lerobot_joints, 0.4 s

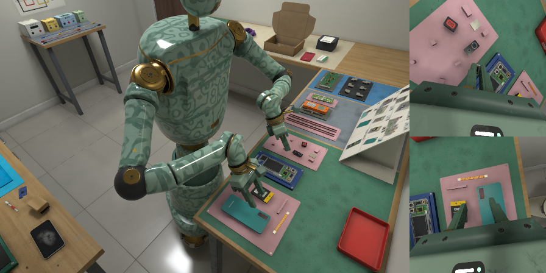R joints 64 54 -77 126 67 -95 -81, 472 -211 79, 50 2 -87, 4 -100 0, 50. L joints 54 28 -73 120 63 -120 -29, 451 89 54, 52 1 -86, 48 -83 28, 8. Torso joints 325. Base. Camera 629 -642 752, -48 57 -67, 79 61 -4
{"right_j1.pos": 64.1, "right_j2.pos": 53.7, "right_j3.pos": -76.6, "right_j4.pos": 125.9, "right_j5.pos": 66.6, "right_j6.pos": -94.5, "right_j7.pos": -80.9, "right_grip.pos": 46, "left_j1.pos": 53.7, "left_j2.pos": 28.4, "left_j3.pos": -73.3, "left_j4.pos": 120.4, "left_j5.pos": 63.3, "left_j6.pos": -120.1, "left_j7.pos": -28.7, "left_grip.pos": 7, "t1.pos": 325.1, "forward.pos": 0.0, "left.pos": 0.0, "turn_left.pos": 0.0}

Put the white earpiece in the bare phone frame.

{"right_j1.pos": 64.0, "right_j2.pos": 53.8, "right_j3.pos": -76.6, "right_j4.pos": 125.9, "right_j5.pos": 66.6, "right_j6.pos": -94.4, "right_j7.pos": -81.0, "right_grip.pos": 46, "left_j1.pos": 56.4, "left_j2.pos": 17.4, "left_j3.pos": -68.5, "left_j4.pos": 106.0, "left_j5.pos": 74.8, "left_j6.pos": -127.5, "left_j7.pos": -14.8, "left_grip.pos": 7, "t1.pos": 325.1, "forward.pos": 0.0, "left.pos": 0.1, "turn_left.pos": 0.0}
